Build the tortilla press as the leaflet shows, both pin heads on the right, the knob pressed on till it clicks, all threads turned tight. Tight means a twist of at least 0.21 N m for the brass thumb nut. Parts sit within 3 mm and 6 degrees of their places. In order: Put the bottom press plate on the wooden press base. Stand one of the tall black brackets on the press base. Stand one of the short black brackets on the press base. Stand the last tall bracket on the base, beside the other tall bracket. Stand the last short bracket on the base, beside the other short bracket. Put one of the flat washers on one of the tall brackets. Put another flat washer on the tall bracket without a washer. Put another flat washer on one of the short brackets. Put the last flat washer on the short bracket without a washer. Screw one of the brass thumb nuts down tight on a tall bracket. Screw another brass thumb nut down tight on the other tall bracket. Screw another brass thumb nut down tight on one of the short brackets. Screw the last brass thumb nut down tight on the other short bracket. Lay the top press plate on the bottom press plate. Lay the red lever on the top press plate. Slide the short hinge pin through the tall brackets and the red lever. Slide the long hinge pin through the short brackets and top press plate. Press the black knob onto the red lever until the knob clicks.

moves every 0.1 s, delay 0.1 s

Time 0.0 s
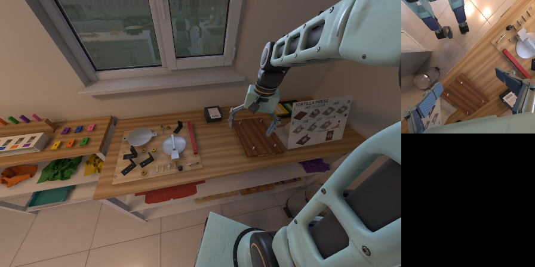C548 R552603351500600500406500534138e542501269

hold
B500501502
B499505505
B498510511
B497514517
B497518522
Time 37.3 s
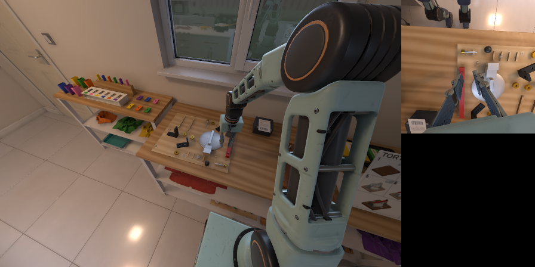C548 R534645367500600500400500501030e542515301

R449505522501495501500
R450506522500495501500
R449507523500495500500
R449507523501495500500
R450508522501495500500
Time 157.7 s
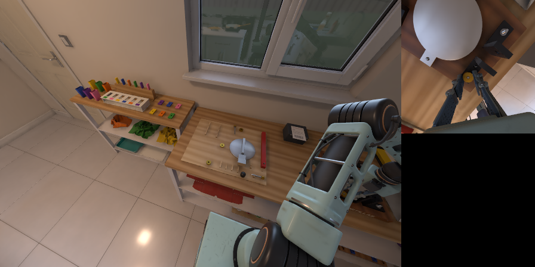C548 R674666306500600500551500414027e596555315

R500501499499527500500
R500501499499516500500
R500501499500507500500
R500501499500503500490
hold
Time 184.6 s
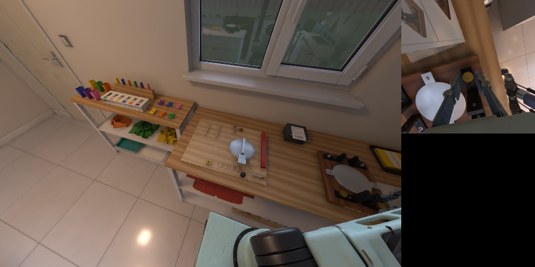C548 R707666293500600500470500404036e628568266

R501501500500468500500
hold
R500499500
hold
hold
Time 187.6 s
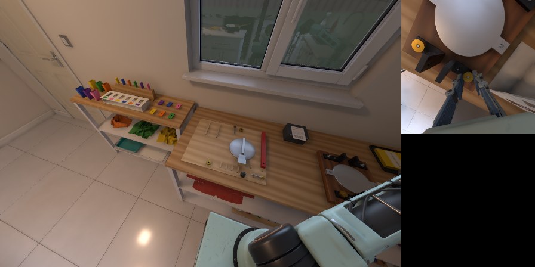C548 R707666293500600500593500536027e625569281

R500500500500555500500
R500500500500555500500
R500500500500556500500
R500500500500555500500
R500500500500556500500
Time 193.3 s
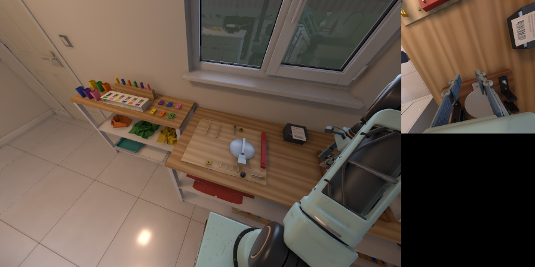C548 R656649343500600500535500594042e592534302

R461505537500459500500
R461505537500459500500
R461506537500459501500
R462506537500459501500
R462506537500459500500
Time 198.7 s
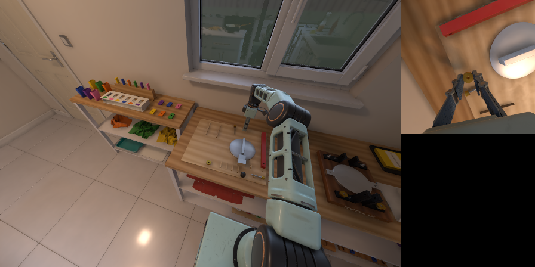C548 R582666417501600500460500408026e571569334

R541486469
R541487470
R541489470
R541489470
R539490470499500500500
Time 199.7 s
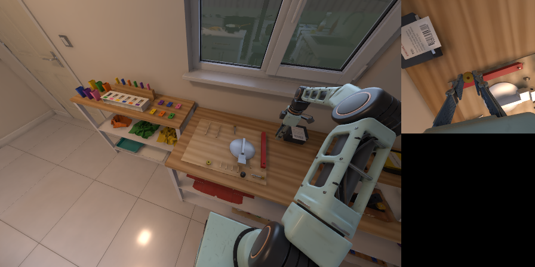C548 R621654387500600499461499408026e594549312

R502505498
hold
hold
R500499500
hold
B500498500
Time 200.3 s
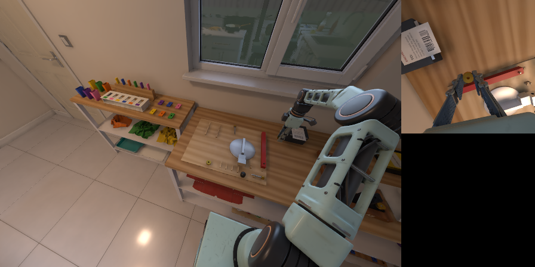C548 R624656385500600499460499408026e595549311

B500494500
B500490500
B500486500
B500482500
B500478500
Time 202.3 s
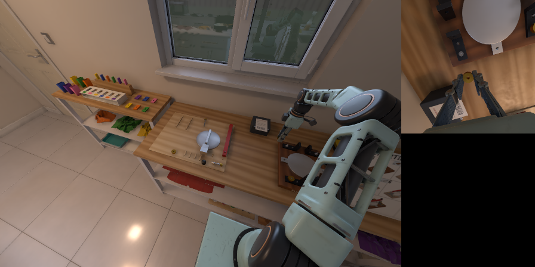C548 R624656385500600499460499408026e594549312

B500475500
B500478500
B500481500
B500485500
B500489500
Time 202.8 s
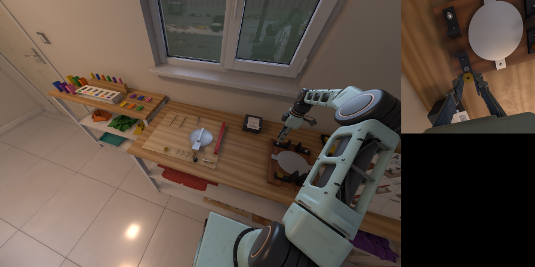C548 R624656385500600499460499408026e595549312

B500493500
hold
hold
hold
hold
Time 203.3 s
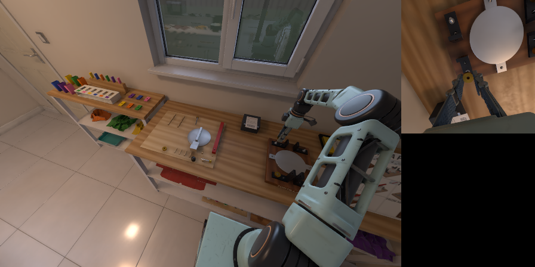C548 R624656385500600499460499408026e596549311

hold
R500499500500494500500
R500499500500488500500
R500499500500481500500
R499498500500475500500
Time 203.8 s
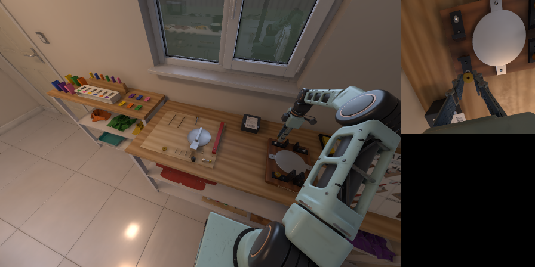C548 R624656385500600499472499404026e596549311

R499498500500471500500
R499497500500468500500
R500497500501468500500
R500497500501467500500
R499498500500467500500
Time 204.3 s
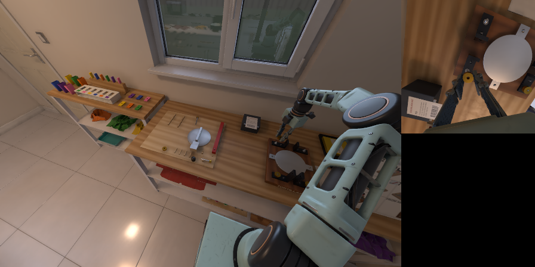C548 R624655385501600500530500405026e599550309

R499498500500468500500
R499497500500469500500
R500498500500471500500
R500498500500474500500
R500499500500478500500
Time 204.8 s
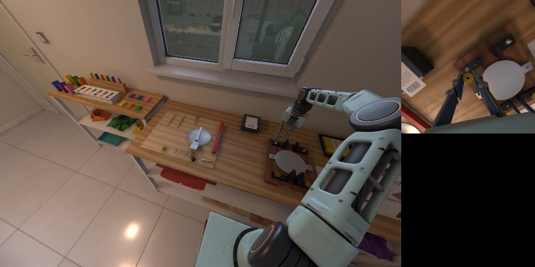C548 R624654385500600500574500433026e602551307

R499501500500485500500
R500504500500491500500
R500506500500496500500
R500507500
hold
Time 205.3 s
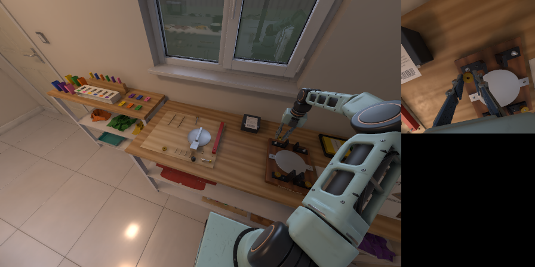C548 R623655385500600500589500454026e603552306

hold
R500500500
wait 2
R500506501500496500500
R500513502499493501500
R500516502499492501500
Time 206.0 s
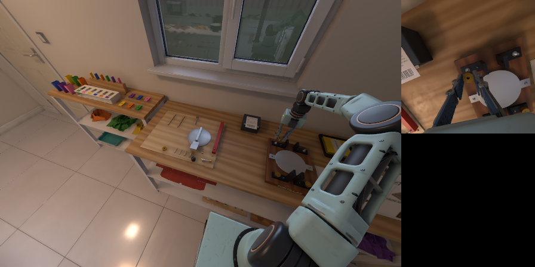C548 R624657385500600500590500456026e603554307

R501515502500493500500
R501512501501495499500
R500510500
R500509499
R500508500
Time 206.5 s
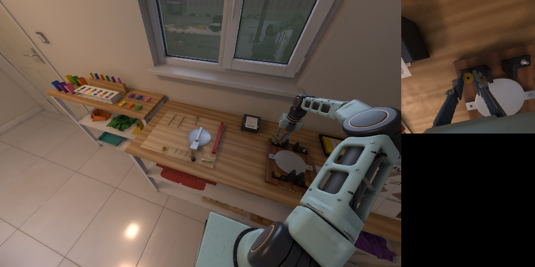C548 R624665386500600500594500466026e604559308

hold
hold
R500501500500523500500
R500501500500546501500
R500501500500554501500e493495505
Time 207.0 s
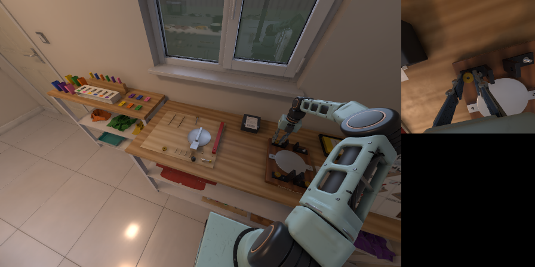C548 R624666386500600500588500453026e604559309

R500501500500555500500
R500501500500554500500
R500501500500555500500
R500501501500555500500
R500501501500554500500
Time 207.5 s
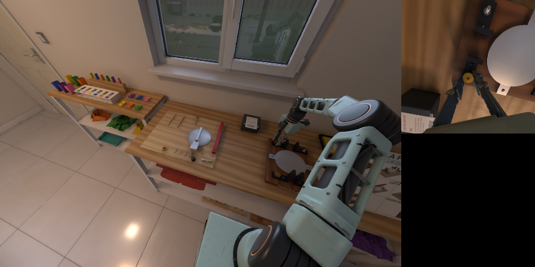C548 R624666386500600500505500400026e599556312

R500501501500555500500
R500501501500555500500
R500501501500554500500
R500501501500555500500e492498505
R500501501500555500500
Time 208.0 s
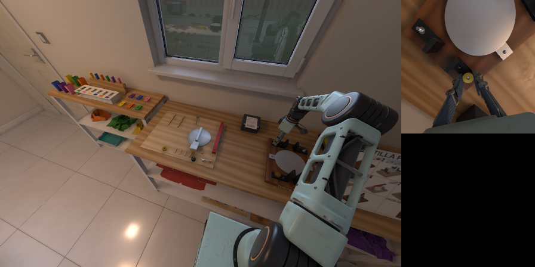C548 R624666386500600500417500445026e592553316

R500501501501555501500
R500501501500554500500
R501501501500555500500
R501501501500554500500
R501501501500555500500
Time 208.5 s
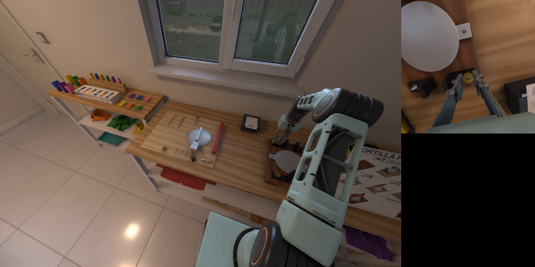C548 R624666386500600500406500534026e587552320

R501501501500555500500
R501501501500555500500
R501501500500555500500
R501501500500555500500
R501501500500554500500
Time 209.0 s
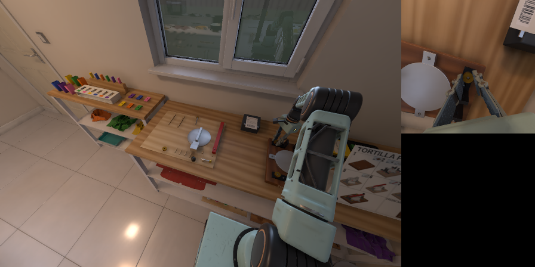C548 R624666386500600500482500598026e580552324

R501501500500554500500
R501501500500555500500
R501501500500554500500
R501501500499555500500
R500501500499555500500
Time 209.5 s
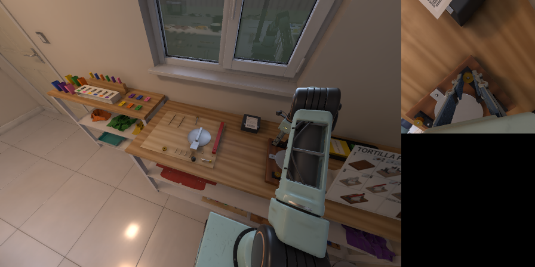C548 R624666386500600500581500558026e574554328

R500501500500555500500
R500501500500554500500
R500501500499554500500
R500501500500551500500
R500501500500532500500
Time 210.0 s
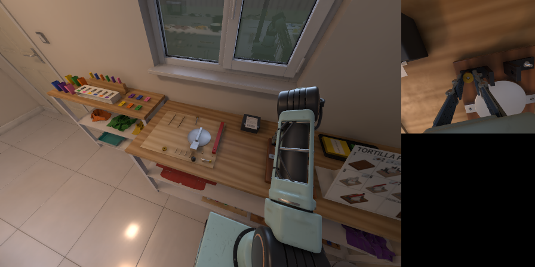C548 R624666386500600500595500468026e567557331

hold
hold
hold
R500501500500500500510
R500501500500500500509
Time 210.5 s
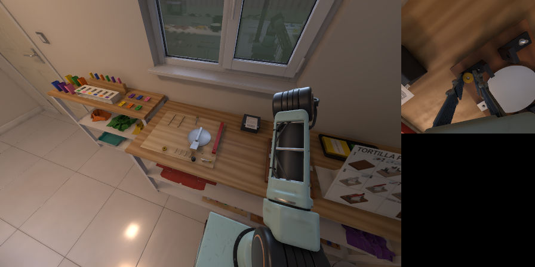C548 R624666386500600500576500435026e566558332

hold
hold
R500500500500487500500
R500499500499465500500
R500499500499450500500
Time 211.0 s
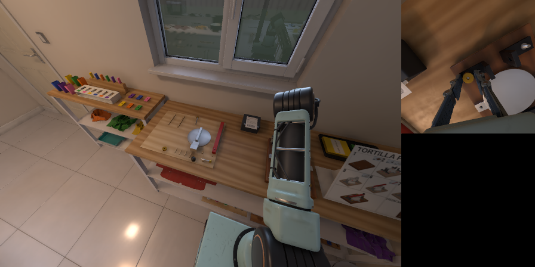C548 R624667386500600500585500447036e566558332

R500499500500446500500
R500500500500445500500
R500500500500445500500
R500499500500445501500
R500499500500445500500
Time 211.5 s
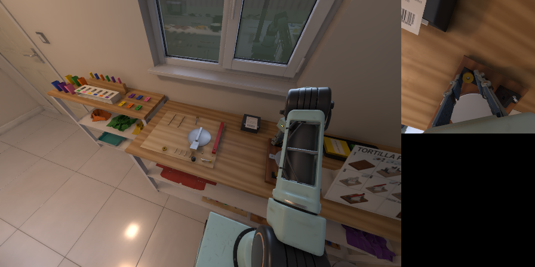C548 R624666386501600499589500545036e571555329

R501500500500445500500
R500500500500445500500
R500499500500445500500
R500499500500446500500
R500500500500445500500
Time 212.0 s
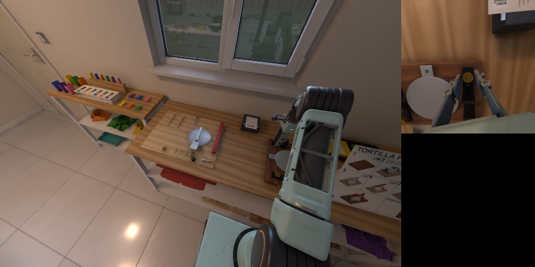C548 R624666386501600500505500600035e578552325

R500500500500445501500
R500500500500445500500
R500500500500445500500
R500500500500444500500
R500500500500444500500
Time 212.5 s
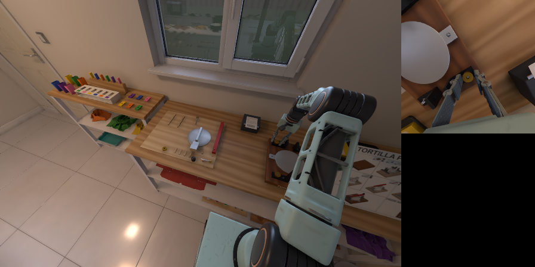C548 R624666386500600500416500554036e585551321

R500500500500446500500
R500500500500445500500
R500500500500445500500
R500501500500445500500
R500501500500446500500
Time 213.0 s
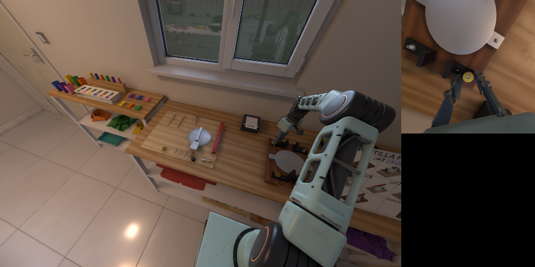C548 R624666386500600500411500454036e591553317

R500500500500445500500
R500499500500445500500
R500500500500445500500
R500501499500445500500
R500500500500446500500
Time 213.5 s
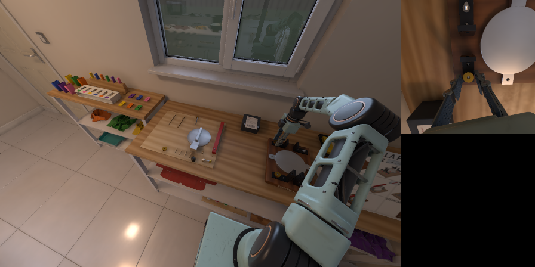C548 R624666386499600499495499400035e598556313

R500500500500445500500
R500500500500444500500e512508492
R500500500500457500484
R500500500500480500500
hold
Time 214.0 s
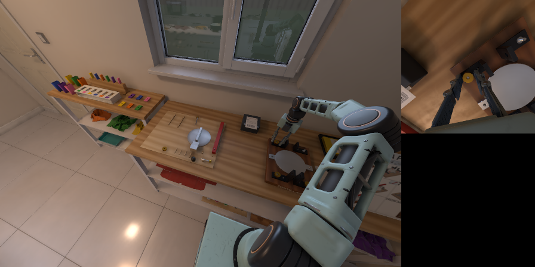C548 R624666386500600499575500434033e603559310

hold
R500500500
hold
R500500500500513500491
R500500500500535500500
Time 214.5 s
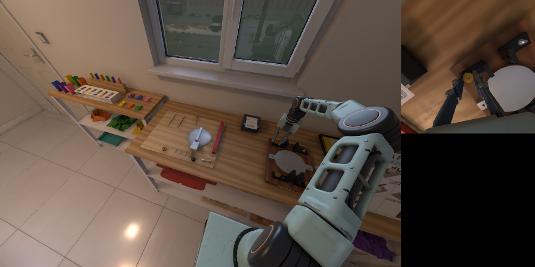C548 R624666386500600499574500433027e603559310

R500500500500550500500
R500500500500554500500
R500500500500555500500
R500500500500554500500
R500500500500555500500
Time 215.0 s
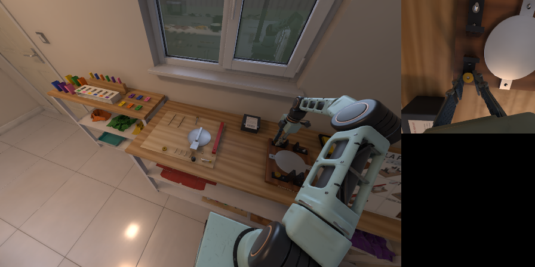C548 R624666386499600499489499401027e599556313

R500500501500555500500
R500500501500555500500
R500500501500555500500
R500500501500555500500
R500500501500555500500
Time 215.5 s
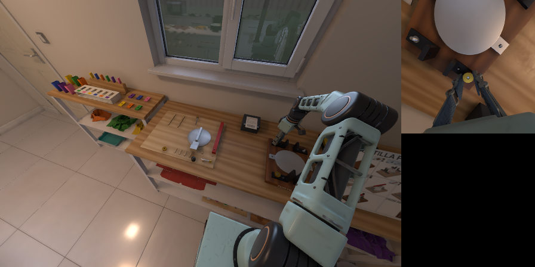C548 R624666386499600500408500460027e593553316

R500501501500555500500
R500501501500555500500
R500501501500555500500
R500501501500554500500
R501501501500555500500
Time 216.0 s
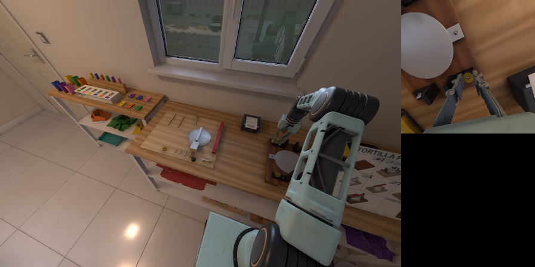C548 R624666386500600500419500559027e585551320

R501501501500556500500
R501501501500555500500
R501501501500554500500
R501501501500555500500
R501501500500555500500
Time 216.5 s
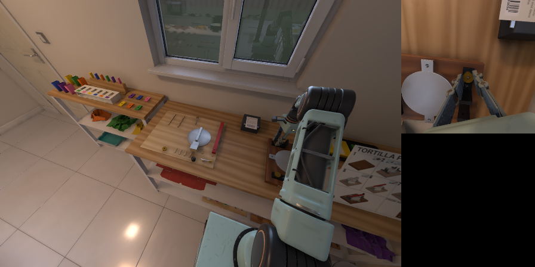C548 R624666386500600500511500599027e578552325

R501501500500555500500e492504505
R501501500500555500500
R501501500500555500500
R501501500500555500500
R501501500500555500500
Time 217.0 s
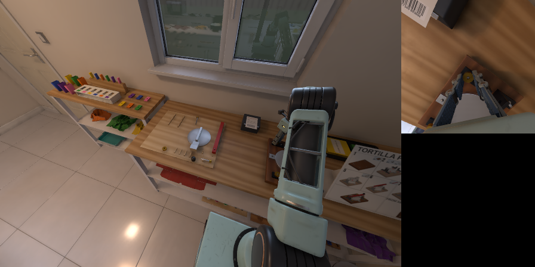C548 R624666386500600500592500540027e573554328

R501501500500555500500
R500501500500555500500
R500501500500554501500
R500501500500543501500
R500501500500520500500
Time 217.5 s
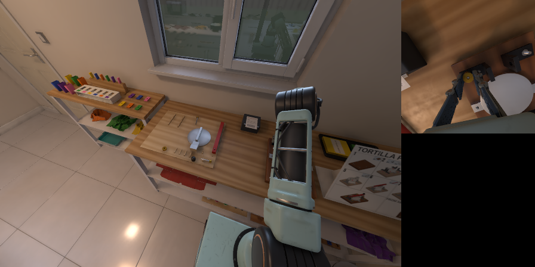C548 R624666386500600500582500443027e567557331

R500501500500505500500
hold
hold
R500501500500500500510
R500501500500500500509
hold
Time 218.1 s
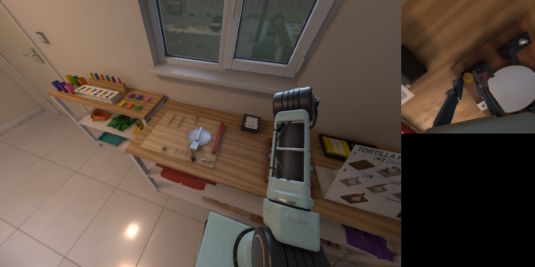C548 R624666386500600500576500435027e566558332

hold
R500499500500487500500
R500499500500465500500
R500499500500450500500
R500500500500446500500
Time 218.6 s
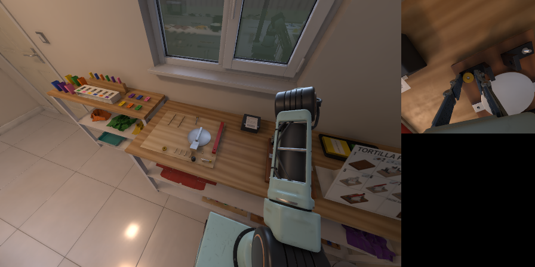C548 R624666386500600500590500456036e567557331

R500500500500445500500
R500499500500444500500
R500499500500446500500
R500500500500445500500
R500500500500444500500
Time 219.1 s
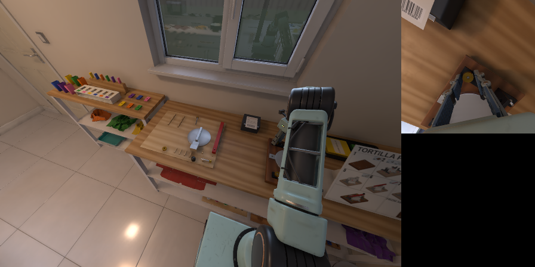C548 R624666386500600499589500546036e573554328

R500500500500445500500
R500500500500445500500
R500500500500445500500
R500500500500445500500
R500500500500445500500
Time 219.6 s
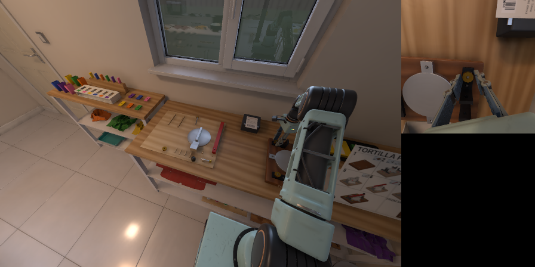C548 R624666386501600500494500600036e579552324

R500500500500445500500
R500500500500446500500
R500500500500445500500
R500500500500445500500
R500500499500444500500
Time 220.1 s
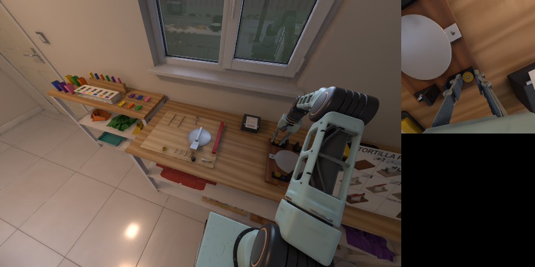C548 R624666386500600500411500546036e586551320

R500500499500445500500
R500500500500445500500
R500500500500445500500
R500500500500445500500
R500500500500444500500
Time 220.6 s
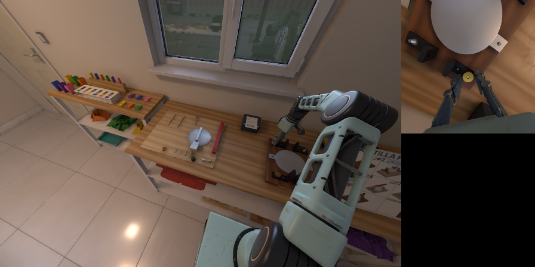C548 R624666386500600500416500446036e593553316

R500500500500444500500
R500500501500445500500
R500500500500446500500
R500500500500446500500
R500500500500445500500
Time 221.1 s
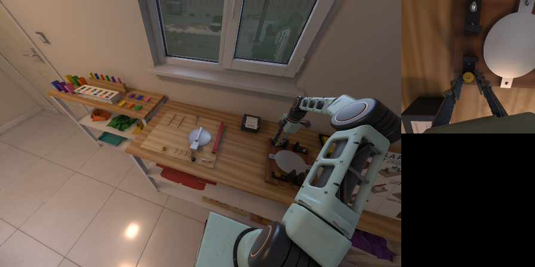C548 R624666386499600500506500400036e599556312

R500501500500445500500
R500501500500457500484
R500500500500479500500
hold
hold
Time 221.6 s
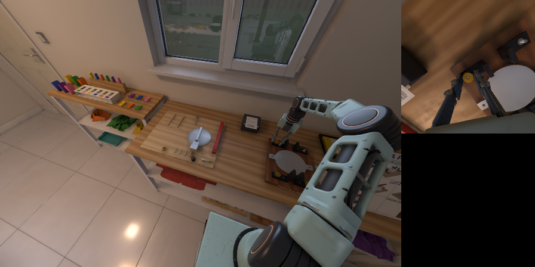C548 R624666386499600499576500435028e603559310

hold
R500500500
R500500500501513500500
R500500500500535500500e497497501
R500500500500549500500
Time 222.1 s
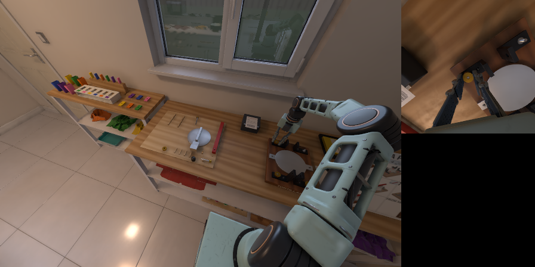C548 R624666386499600499571500429027e602558310

R500500500500553500500
R500500500500555500500
R499500500500554500500
R499500500500555500500
R500500501500555500500
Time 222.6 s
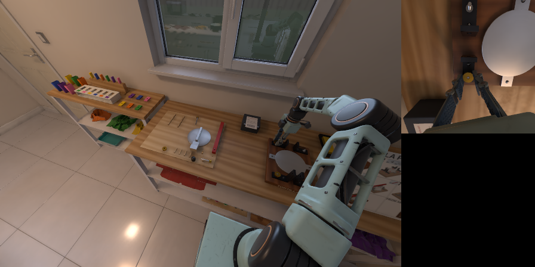C548 R624666386499600500490500400027e598555313

R500500501500555500500
R500500501500555500500
R500500501500555500500
R500500501500555500500
R500500501500555500500
